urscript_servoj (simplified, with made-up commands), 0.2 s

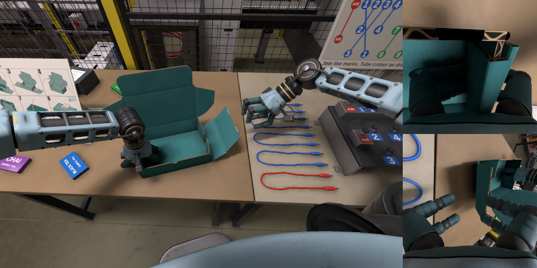R joints 73 79 -87 98 -51 66 97, 442 -276 111, 2 68 -73, 2 73 68, 39, tips 19 -30 115, 19 26 111, -19 26 111, -19 -26 110. L joints 94 23 -122 94 -91 66 162, 451 105 -3, 1 11 -99, -1 99 11, 3, tips 19 11 106, 19 -8 103, -19 -9 102, -19 10 104. Torso joints 677. Base. Camera 120 -22 567, 56 -16 -81, -28 -96 0
right: servoj([1.2767, 1.3702, -1.5186, 1.7061, -0.8947, 1.1482, 1.6892])
right: rq_move(165)
right: set_thumb([0.019, -0.030, 0.115])
right: set_index([0.019, 0.026, 0.111])
right: set_middle([-0.019, 0.026, 0.111])
right: set_ring([-0.019, -0.026, 0.110])
left: servoj([1.6397, 0.3961, -2.1228, 1.6457, -1.5911, 1.1437, 2.8248])
left: rq_move(249)
left: set_thumb([0.019, 0.011, 0.106])
left: set_index([0.019, -0.008, 0.103])
left: set_middle([-0.019, -0.009, 0.102])
left: set_ring([-0.019, 0.010, 0.104])
set_torso([0.677])
set_base([0.000, 0.000, 0.0000])

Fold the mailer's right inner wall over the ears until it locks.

right: servoj([1.2723, 1.3669, -1.5190, 1.6937, -0.8877, 1.1489, 1.6774])
right: rq_move(170)
right: set_thumb([0.019, -0.028, 0.112])
right: set_index([0.019, 0.025, 0.111])
right: set_middle([-0.019, 0.025, 0.111])
right: set_ring([-0.019, -0.025, 0.110])
left: servoj([1.6211, 0.3870, -2.1288, 1.6258, -1.5926, 1.1336, 2.8170])
left: rq_move(255)
left: set_thumb([0.019, 0.002, 0.098])
left: set_index([0.019, 0.004, 0.094])
left: set_middle([-0.019, 0.002, 0.094])
left: set_ring([-0.019, -0.005, 0.093])
set_base([0.000, 0.000, -0.0002])
